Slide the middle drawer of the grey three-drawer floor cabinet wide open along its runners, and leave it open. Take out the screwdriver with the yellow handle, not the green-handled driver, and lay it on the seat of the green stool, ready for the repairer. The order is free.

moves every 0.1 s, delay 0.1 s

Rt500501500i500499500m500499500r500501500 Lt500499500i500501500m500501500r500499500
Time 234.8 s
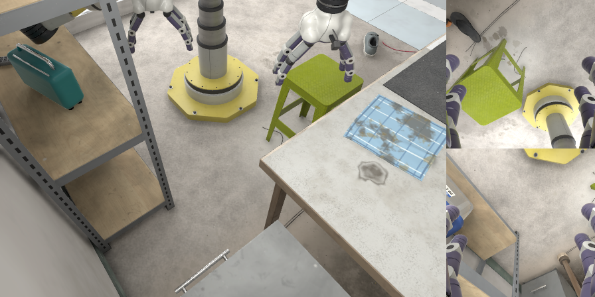C553 R436689530500600500600500507202t529383735i529616735m471616735r471384735e331655512 L576674465500600500400500493202t530617735i529383735m471383735r471617735e659607547

R495500494500502500500t500512500i500488500m500488500r500512500e487489504 L508499506500498501500t500488500i500512500m500512500r500488500
R486500485500506499500e468472513 L521497514499495502500
R480499473499510499500t500510499i500489499m500489499r500511499e456458519 L534494523499491504500t500490500i500511500m500511500r500489500
R477499462498514499500t500506499i500490499m500490499r500510499e456452522 L542492528499489505500t500494500i500511500m500511500r500489500
R482500454496517500500t500505500i500489500m500489500r500511500e469452516 L547493530500488505500t500495500i500511500m500511500r500489500
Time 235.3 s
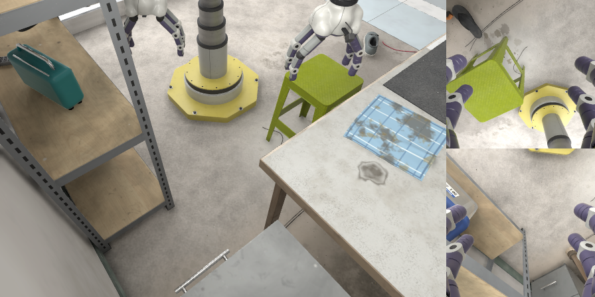C553 R429689519500600499600500493177t529398734i529601734m471601734r471400735e316639518 L588672474496600497402495481178t530603735i529399735m471399735r471601735e672608560

R491501452494517501500t500506500i500488500m500488500r500512500e487459505 L547492530500488505500t500494500i500511500m500511500r500489500
R501502450492517502500t500508500i500488500m500488500r500512500e505475493 L548493531500488504500t500493500i500511500m500511500r500489500
R509502451491517503500t500508500i500488500m500488500r500512500e520491483 L547493531500489504500t500492500i500511500m500511500r500489500
R516504454490516504500t500508500i500488500m500488500r500512500e526488477 L545493530501489504500t500492500i500511500m500511500r500489500
R521505455488514504500t500508500i500488500m500488500r500512500e531482475 L546493530501489505500t500492500i500511500m500511500r500489500
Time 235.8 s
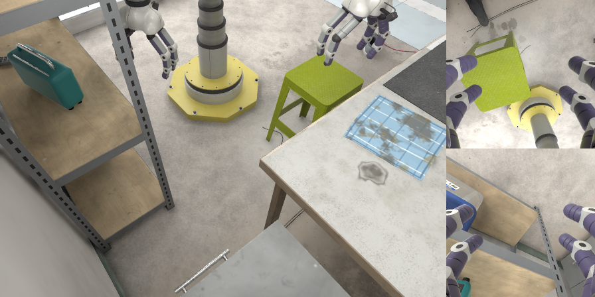C553 R429691492493599489592502462147t529409734i529582734m471582734r471418734e319627514 L613667490488599493409486461149t530591735i529417735m471417735r471584735e689610590

R524505456486514504500t500509500i500488500m500488500r500512500e534477475 L547492531500488504500t500491500i500511500m500511500r500488500
R526506457486513503500t500510500i500488500m500488500r500512500e537479476 L545492531500488504500t500491500i500511500m500511500r500488500
R529506456485513503500t500510500i500488500m500488500r500512500e542488475 L546492531500488504500t500491500i500511500m500511500r500488500
R531508457485512502500t500510500i500488500m500488500r500512500e543487477 L546494531500489504500t500490500i500512500m500512500r500488500
R531509457485511502500t500510500i500488500m500488500r500512500e544484479 L545493530500489504500t500490500i500512500m500512500r500488500
